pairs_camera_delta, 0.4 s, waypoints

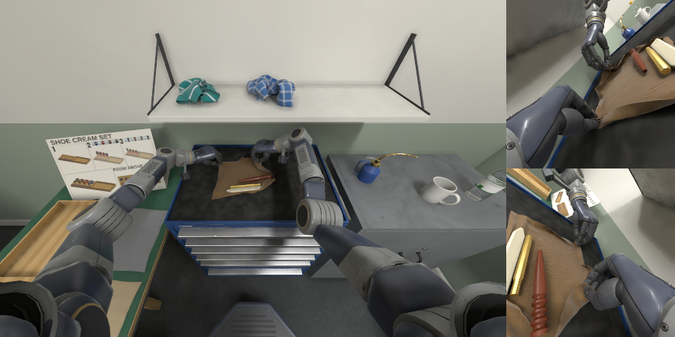R 19 -37 787, -24 55 80, -89 -45 4, 0, tips 16 43 122, 21 56 125, 4 56 124, -12 53 122, -27 55 109. L -163 -26 811, 38 34 86, -79 60 11, 0, tips 14 -39 126, 19 -53 126, 4 -49 126, -12 -47 122, -28 -49 110. Base. Head 0 46. Camera 1549, 0 -70 -72

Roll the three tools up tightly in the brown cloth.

R: position x=+43 y=-16 z=+28 rotation rx=+7.9 ry=+0.5 rz=+11.3 thumb thumb_x=+1 thumb_y=+10 thumb_z=-4 index index_x=-1 index_y=-8 index_z=-3 middle middle_x=+0 middle_y=-3 middle_z=-1 ring ring_x=+0 ring_y=+0 ring_z=+0 little little_x=+0 little_y=+0 little_z=+0 | L: position x=+0 y=+0 z=+0 thumb thumb_x=+3 thumb_y=-24 thumb_z=-9 index index_x=+1 index_y=+15 index_z=-6 middle middle_x=+1 middle_y=+7 middle_z=-3 ring ring_x=+0 ring_y=+0 ring_z=+0 little little_x=+0 little_y=+0 little_z=+0 | base forward=+0 left=+0 turn_left=+0.0
